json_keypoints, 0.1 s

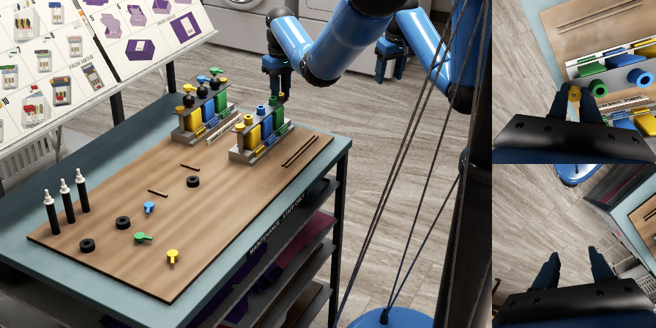R 300 -337 165, 14 -8 -99, 48 88 -1, 53. L 537 -133 126, 0 0 -100, 37 93 0, 24. Base. Camera -418 1220 941, 53 -66 -54, -79 -61 -3
{"right": {"points": [283.7, -326.9, 283.7, 282.6, -368.6, 165.4, 317.7, -304.6, 165.0]}, "left": {"points": [536.6, -132.5, 245.5, 545.0, -112.3, 125.5, 528.7, -153.3, 125.5]}, "base": [0.0, 0.0, 0.000]}

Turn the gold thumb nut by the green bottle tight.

{"right": {"points": [284.0, -326.9, 283.6, 282.8, -368.6, 165.4, 317.9, -304.6, 165.0]}, "left": {"points": [537.0, -132.7, 245.3, 550.9, -121.5, 125.3, 523.2, -144.6, 125.3]}, "base": [0.1, -0.1, 0.000]}
